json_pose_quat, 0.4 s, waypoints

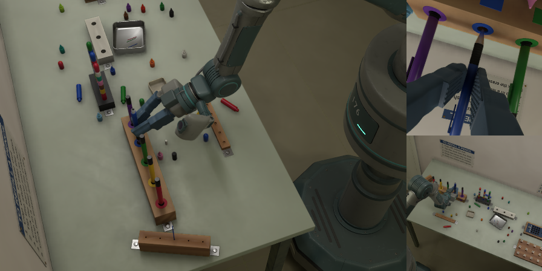R 741 -68 116, 89 9 -45, -10 99 1, 12. Base. Camera 755 701 1217, -13 -54 -83, -97 24 -1
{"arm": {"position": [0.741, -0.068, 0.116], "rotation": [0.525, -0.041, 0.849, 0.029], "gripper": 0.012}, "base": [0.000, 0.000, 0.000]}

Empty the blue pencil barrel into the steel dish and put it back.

{"arm": {"position": [0.740, -0.069, 0.087], "gripper": 0.000}}
